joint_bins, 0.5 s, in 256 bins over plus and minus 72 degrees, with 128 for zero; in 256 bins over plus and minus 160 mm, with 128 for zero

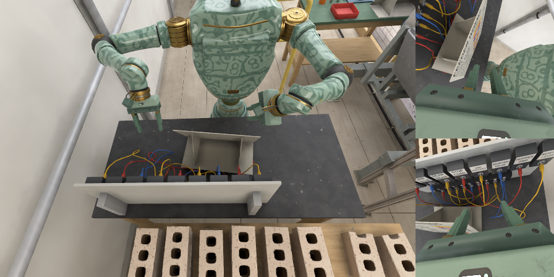R joints 105 77 -88 123 105 -91 71, 470 -341 342, 50 5 -87, 7 -100 -1, 70. L joints 87 25 -63 84 157 -118 25, 442 38 372, -39 -51 -77, -88 -3 47, 26. Torso joints 377. Base. Camera 893 -74 969, -51 -6 -86, 0 100 -7

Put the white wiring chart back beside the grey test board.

128 128 128 128 128 128 128 162 126 122 129 120 124 128 122 130 128 128 128 128
